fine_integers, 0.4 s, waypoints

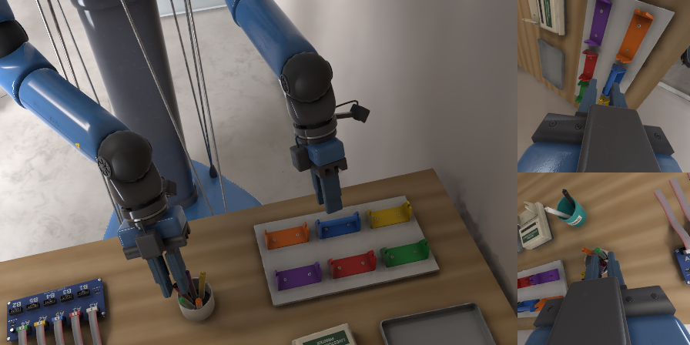R 492 -68 79, 59 4 -80, -24 -95 -22, 16. L 452 223 97, 49 3 -87, -87 3 -48, 26. Camera 849 -59 833, -55 21 -81, 37 93 -1
49197,-6789,7929,-28285,4443,-9195,1575,45183,22282,9739,-19014,19491,-4657,2572

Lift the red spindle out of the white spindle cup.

49145,-6740,7924,-28290,4465,-9197,0,45173,22308,9736,-18913,19448,-4660,2572
